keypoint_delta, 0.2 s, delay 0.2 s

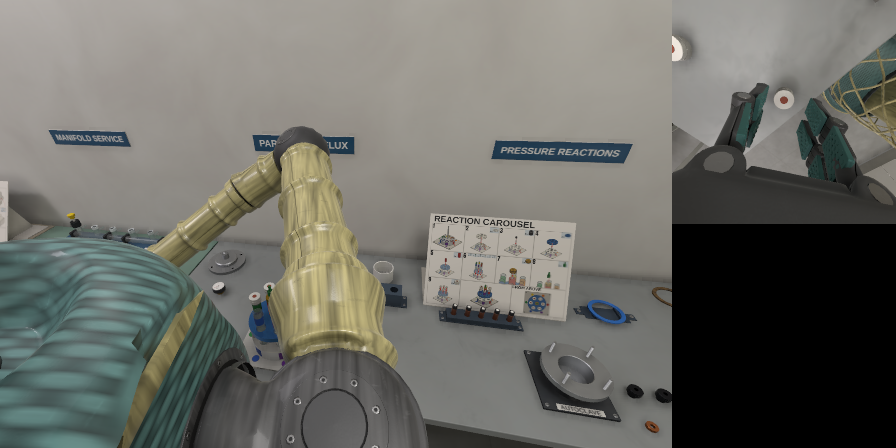R -477 714 549, 0 100 0, 32 0 -95, 48. Base. Camera 789, -2 54 84, 100 4 0

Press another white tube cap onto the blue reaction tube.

R499541499 B500500500
